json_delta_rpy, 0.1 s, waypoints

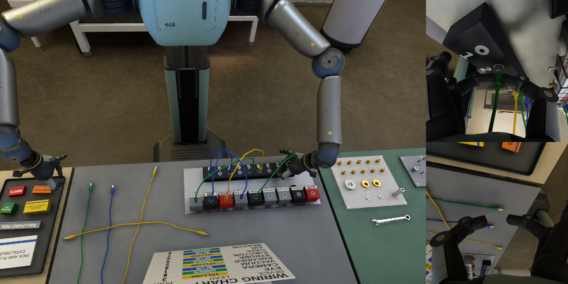R 485 -503 117, -4 17 -98, -97 -26 -1, 28, tips 0 -24 129, 23 102 129, 0 22 131, -23 100 132. L 462 380 55, -31 -43 -85, 83 -55 -3, 7, tips 0 15 128, 23 -77 145, 0 -10 130, -23 -78 145. Base. Camera 974 -16 1049, -56 10 -83, 10 99 5

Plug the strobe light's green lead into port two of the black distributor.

{"right": {"position": {"x": -0.5, "y": -0.1, "z": 0.3}, "thumb": {"thumb_x": 0.0, "thumb_y": -0.1, "thumb_z": -0.1}, "index": {"index_x": 0.0, "index_y": 0.1, "index_z": -0.1}, "middle": {"middle_x": 0.0, "middle_y": 0.1, "middle_z": -0.1}, "ring": {"ring_x": 0.0, "ring_y": 3.8, "ring_z": -3.8}}, "left": {"position": {"x": 0.5, "y": 0.1, "z": 0.4}, "rotation": {"roll": 0.1, "pitch": 0.0, "yaw": 0.0}, "grip": 0.04, "thumb": {"thumb_x": 0.0, "thumb_y": 0.9, "thumb_z": 0.1}, "index": {"index_x": 0.0, "index_y": -0.1, "index_z": -0.1}, "middle": {"middle_x": 0.0, "middle_y": 0.0, "middle_z": 0.3}, "ring": {"ring_x": 0.0, "ring_y": -0.8, "ring_z": 0.0}}, "base": {"forward": 0.5, "left": 0.1, "turn_left": 0.0}}
